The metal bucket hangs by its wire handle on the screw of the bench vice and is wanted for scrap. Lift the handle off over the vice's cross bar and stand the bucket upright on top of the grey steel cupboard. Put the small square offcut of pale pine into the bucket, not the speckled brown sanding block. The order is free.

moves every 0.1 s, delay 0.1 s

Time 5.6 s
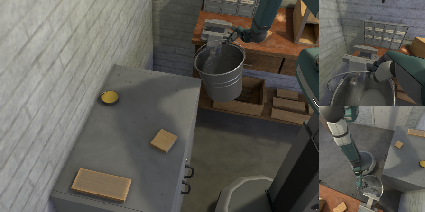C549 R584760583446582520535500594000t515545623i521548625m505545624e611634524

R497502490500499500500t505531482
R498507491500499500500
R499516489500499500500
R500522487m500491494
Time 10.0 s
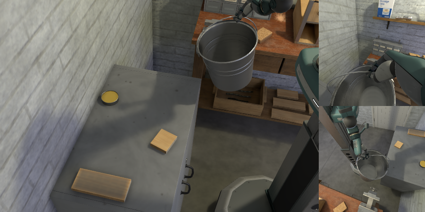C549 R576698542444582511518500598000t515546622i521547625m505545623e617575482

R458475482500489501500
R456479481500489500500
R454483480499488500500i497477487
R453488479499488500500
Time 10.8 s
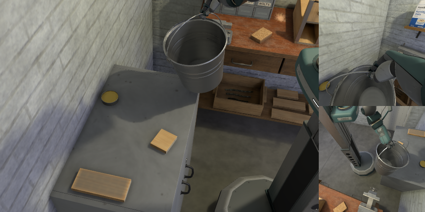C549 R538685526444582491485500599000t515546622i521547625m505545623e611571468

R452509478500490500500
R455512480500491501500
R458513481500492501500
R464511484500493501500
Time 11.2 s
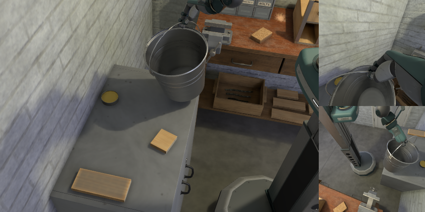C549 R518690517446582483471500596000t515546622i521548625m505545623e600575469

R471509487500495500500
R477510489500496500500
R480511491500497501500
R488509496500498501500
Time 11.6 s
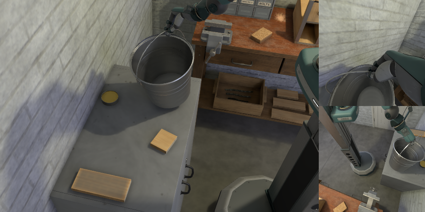C549 R506695511447582479463500593000t515546622i521548625m505545623e591581470

R497508502500500500500
R509506511500503500500
R518506519500505500500
R523508522500506500500
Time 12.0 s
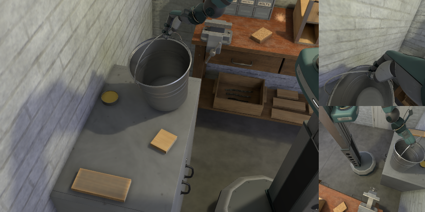C549 R506698514446582480465500594000t515546622i521548625m505545623e588584472

R524510524500506500500
R523511524500506500500
R522512523500506500500m501488492
R519511520500505500500
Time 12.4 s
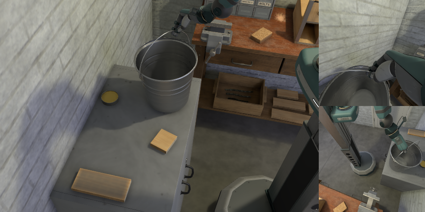C549 R515703523444582485474500597000t515546622i521547625m505545623e590585477

R515509518500504500500
R506508520501503500500
R497509524500503499500
R485510527m501491495
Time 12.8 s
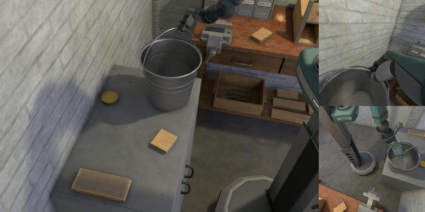C549 R519707532444582488480500598000t514547622i522547625m504545623e590588482

R478512527
R476517525
R477521522t505522489i497484492m501493496
R481523519t501508497i499494498m500497499
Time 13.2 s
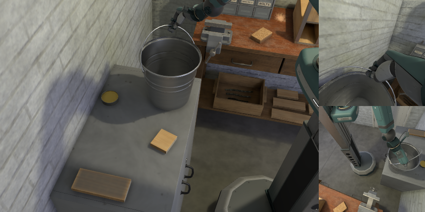C549 R510713543444582489481501598000t514547622i521547624m504545624e585597488

R485523515t500499500i500501500m500501500
R490518510t500497500i500502500m500503500
R495511506t500495500i500504500m500505500
R499505502t500479501i500521500m500518501
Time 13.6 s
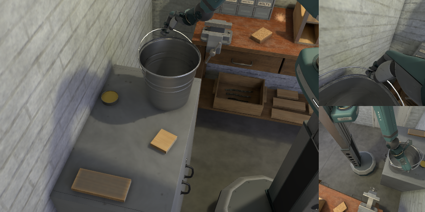C549 R504722549444582489481500598000t514546622i522549625m504547623e580607493

Rt501470503i499535498m499528503
Rt501469502i499529499m500527502
Ri499518499m501517500
Rm501512499
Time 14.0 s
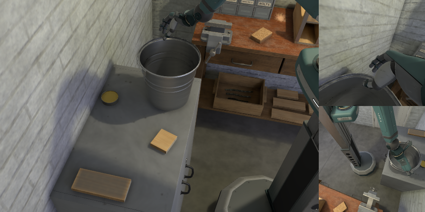C549 R504723549444582489481500598048t515515625i522581625m503576626e579609494

Ri500502500
Rm500504500
Rt500499500
R500499501t500495500i500504500m500505500
R501493502500501500500t500483500i500516500m500516500
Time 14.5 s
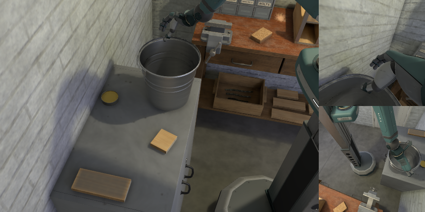C549 R504723549444582489481500598060t515510624i521585625m504584625e579609494

R503486502t500482500m500518500
R506479494500499500500
R507475483501497499500i500505499
R504483468501494498500
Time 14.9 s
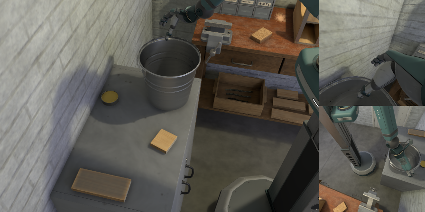C549 R505717549444582489481500598095t515492624i521600625m504602625e581604492

R500495455501492497500t500499500
R498501449501490497500
R498502448501490497500
R498501448501489497500
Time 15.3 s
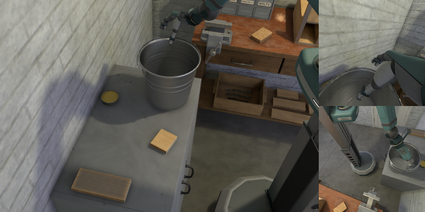C549 R506713531448584485470499595096t515490624i522603625m504603625e582596484

R498501448501489497500
R498502447501489497500
R497501447502488498500
R497501447502488498500
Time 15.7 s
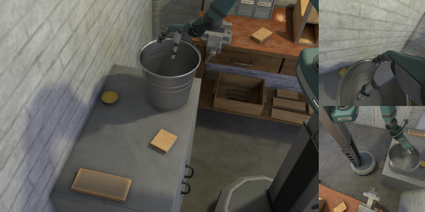C549 R507714509455587479455498589096t515490624i522603625m504603625e580592476

R498501447501488498500
R498501447501487497500
R498502447502487497500
R498504447502487498500
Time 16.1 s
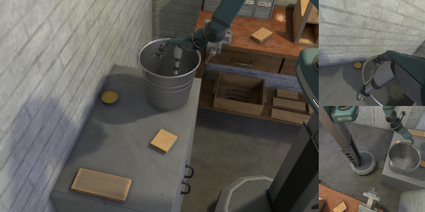C549 R506714487463589474439498579096t515490624i522603625m504603625e579589466

R498508448502487498500
R498517451502486497500
R498525456503487497500
R498535465503489498500
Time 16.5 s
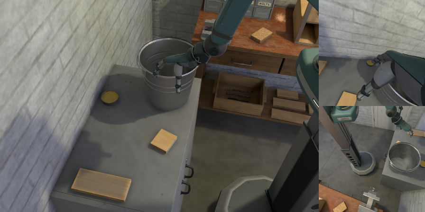C549 R506719465472591471424498565096t515490624i522603625m504603625e575590457

R498543475503491498500
R498548485503493498500
R499550493503495498500
R500551497503496498500
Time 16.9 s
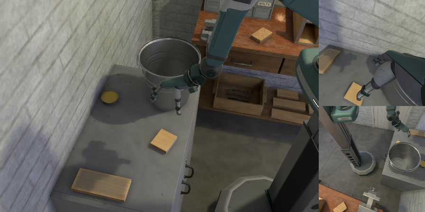C549 R505736454479594472416497554096t515490624i522603625m504603625e564604453

R500550499503496498500
R500548500503496498500
R500544500502497498500
R500532500502498499500
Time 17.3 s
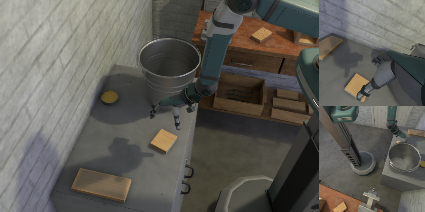C549 R505759453484595475412498548096t515490624i522603625m504603625e555623454

R500520501
R501509501
R500502500500500500500
hold
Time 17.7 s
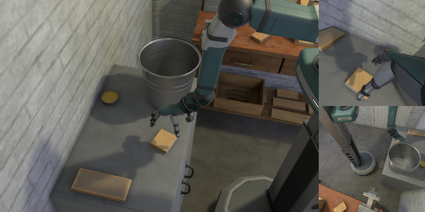C549 R506769453486596476411498546096t515490624i522603625m504603625e552632454

hold
R499504499
R498509497
R496517494499499501500
R494524493
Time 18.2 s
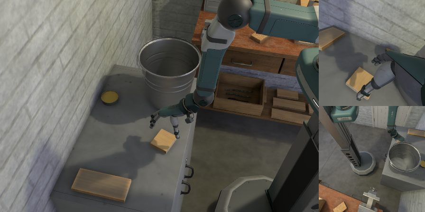C549 R505771453486596476411499546096t515490624i522603625m504603625e552634454

R496527495
R498525498t500505501i500494501m500495500
R500519500i500492501
R500512500t500505500m500495500
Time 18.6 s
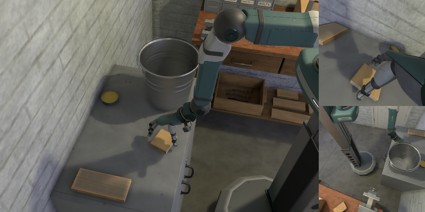C549 R503782450486596475411498545096t515491624i521602625m504602625e551645452

R500506500t500503500i500495500m500495500
Ri500496500m500495500
Ri500496500m500495500
Rt500501499i500496500m500495500
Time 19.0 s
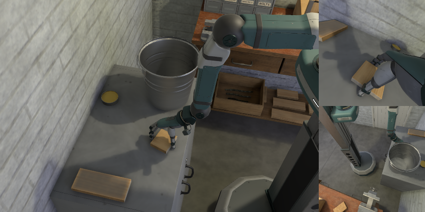C549 R503785450485596475411498545082t515497625i521593626m504596625e551649452

Rt500503500i500496500m500495500
R500500500t500504500i500496500m500495500
Rt500504500i500495500m500495500
Rt500499500i500501500m500495500
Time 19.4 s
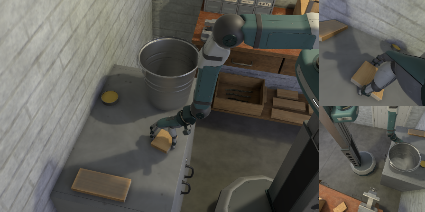C549 R503785450485596475411498545076t515499625i521589625m504591625e551649452

Rm500495500
Rm500495500
Rt500506501i500497500m500499500
Rt501515501i499491500m500498500
Rt501522501i499487500m500495500
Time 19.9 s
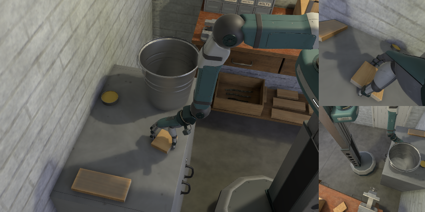C549 R503785450485596475411498545076t515497624i521589625m504586625e551649453

Rt501521500m500494499
Rt500521500i500487500m500493499
hold
Rt500520500
R500499500
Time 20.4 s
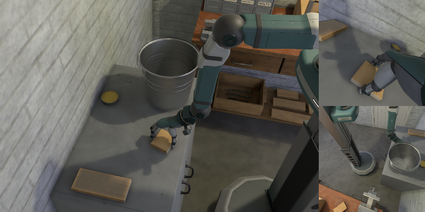C549 R503785450485596475411498545072t515501625i521588626m504587625e551649453

R500493500
R500483500
R500469501
R500457502
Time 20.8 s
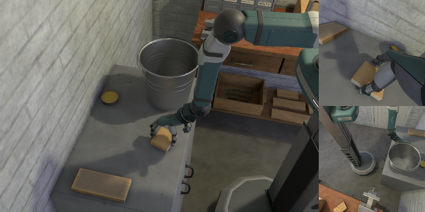C549 R503780451485596475411498545072t515501625i521588626m504587625e551645453

R500450504500500499500
R500447505500500498500
R500446506501500497500
R501447506
